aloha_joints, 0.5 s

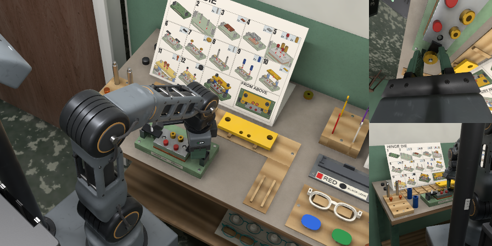R joints 1 -6 133 -1 53 39, 354 -9 75, 0 -1 -100, 65 76 -1, 36. Torso joints 360. Base. Camera -248 -487 1152, 47 41 -78, 67 -74 1
[0.025, -0.096, 2.323, -0.009, 0.918, 0.684, 0.38, 0.360, 0.000, 0.000, 0.000]

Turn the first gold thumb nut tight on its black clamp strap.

[0.028, -0.101, 2.328, -0.007, 0.909, -0.357, 0.38, 0.360, 0.000, 0.000, 0.000]
